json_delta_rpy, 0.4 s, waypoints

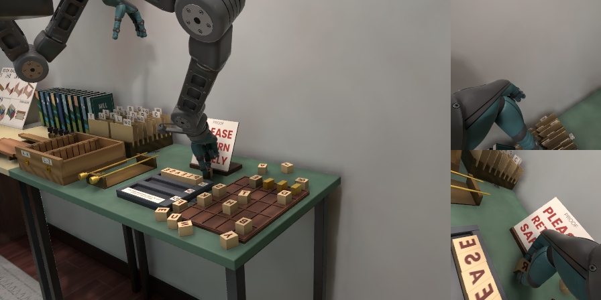R 385 -254 827, 6 -12 -99, 88 48 -1, 15, tips 15 27 124, 15 69 125, 6 44 74, -10 40 65. L 458 116 1211, 0 0 -100, -100 0 0, 96, tips 15 12 123, 21 -106 124, 4 -106 125, -13 -107 122. Camera -414 -1000 1235, 73 61 -31, 63 -78 -6

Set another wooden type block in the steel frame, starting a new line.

{"right": {"position": {"x": 0.0, "y": 0.0, "z": 25.0}, "rotation": {"roll": 0.4, "pitch": -0.3, "yaw": -0.1}, "grip": 0.00, "thumb": {"thumb_x": 0.0, "thumb_y": 11.2, "thumb_z": -3.1}, "index": {"index_x": 1.2, "index_y": -10.2, "index_z": -2.1}, "middle": {"middle_x": 0.0, "middle_y": 0.1, "middle_z": -4.1}, "ring": {"ring_x": 0.0, "ring_y": 0.0, "ring_z": -3.9}}, "left": {"position": {"x": -0.3, "y": -0.3, "z": 0.2}}}
